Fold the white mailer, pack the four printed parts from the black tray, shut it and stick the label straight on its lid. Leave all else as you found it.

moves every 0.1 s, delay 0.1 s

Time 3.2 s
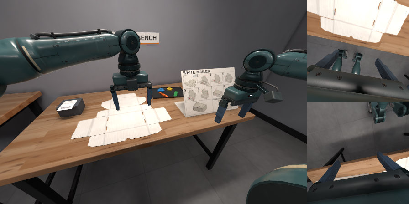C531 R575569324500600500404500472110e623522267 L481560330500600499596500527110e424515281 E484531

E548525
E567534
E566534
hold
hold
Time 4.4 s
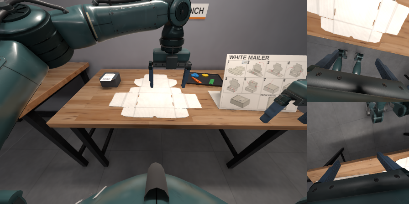C540 R601565300502600504400502498105e630519229 L512556332500600503600500494110e443510301 E501540

R506500528520477486500 L494498523524525498500
R507499535524472483491 L494496529529531498490
R507497538525468480500 L494494531531535499500e465499496
R505495539524467478490 L493492530532536501491e462501494
R502494538522466476500 L493490528533535502500e461505494
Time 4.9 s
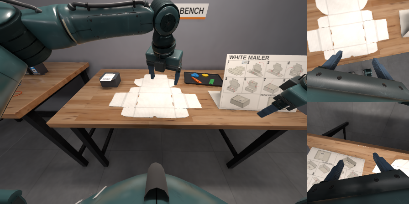C540 R605564318518586548418541459079e633531228 L509553347517587547582514444082e427510299 E501540

R500493536521466475490 L493488526533534504491e461509494
R497493534520466475500 L493487524533533506500e463512493
R494494533519466475492 L493486521534532507491e464515492
R489493532519467475500 L494485519535531509500e467515491
R484492530520467474500 L494486516536529511496e471514491
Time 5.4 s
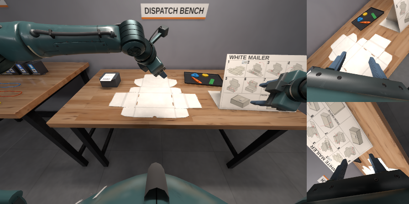C540 R603560336509554584479583449062e632527223 L506546358547553571537561430064e408516295 E501540

R479493529521468474500 L496487513537527513500e475515492
R476494528522469474500 L496489510538525514500e479516493
R471494526523470475500 L497492507538523516500
R468494523524471475497 L497493505538521517500
R467495519523475476497 L498496503535518517500
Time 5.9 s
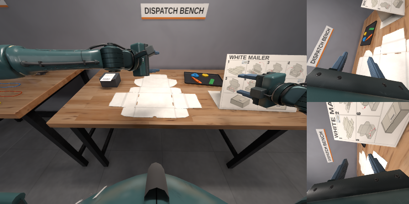C540 R589557350476520595540591491059e634538230 L504541363570520569492598480060e398524292 E501540

R469497516521479478500 L499499502531515516500
R468497514521480479500 L500500501530514517500
R463498514524478476500 L500502500533515519500
R457500513527477472500e493518534 L499505499536517522500
R455504510527477471500e491515535 L499509499538517523500
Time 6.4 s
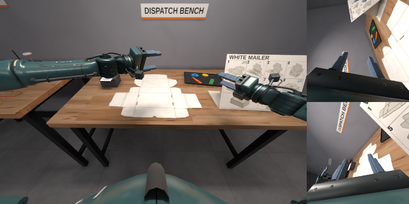C540 R570556358444500583568558546059e632553244 L504542363584509554464582544060e395531292 E501540

R456506507527477470500e489511536 L500511498538517524500
R458511505526478469500 L500515498537517525500
R460512504526478469500 L499516498536518526500
R461515502525477469500 L498519499534518526500
R463517502525477469500 L497520500534519527500
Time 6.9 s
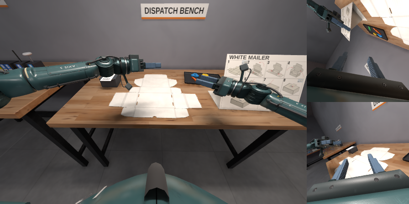C540 R548561360416507554553489584059e625557262 L503549363592519533464516592060e396537293 E501540

R466518501524477469500 L496523500533520528500
R469520501523477468500 L495525501532521528500e512492507
R473521501523476468500 L493525502531522528500
R476522502521475468500 L492526502530523529500
R480522503519474467500 L490527503528524530500
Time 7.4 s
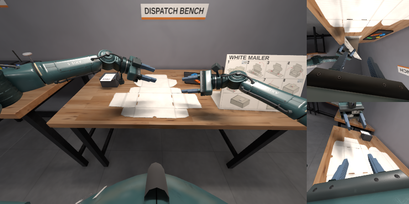C540 R533571361411537528501440580059e613554280 L500561363586547519503458590060e403534297 E501540

R483521504518474466500e469477534 L488527505525525531500
R486521504517474466500e468475530 L485527506523526532500
R490520506515474466500e464474529 L484527506521527533500
R493518507513474465500 L481526507518528533500
R495515509511474464500 L479526508515529534500
